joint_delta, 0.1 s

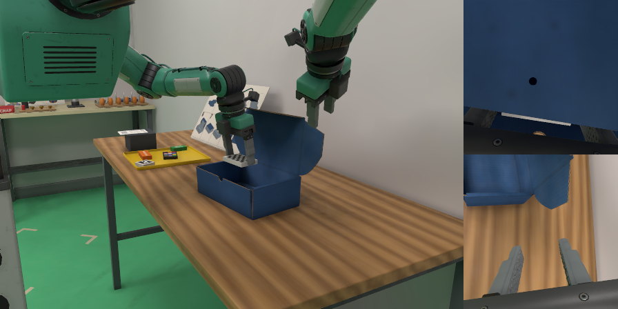R joints 107 74 -123 129 73 -37 -38, 511 -264 270, 43 43 -79, 87 4 49, 44. L joints 57 20 -83 108 47 -94 86, 494 9 123, 21 3 -98, 5 -100 -2, 83. Torso joints 756. Base. Camera -101 -846 392, 54 81 -25, 83 -55 0

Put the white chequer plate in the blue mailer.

R501500500500500500501500 L499436490442489504509490 B500500500
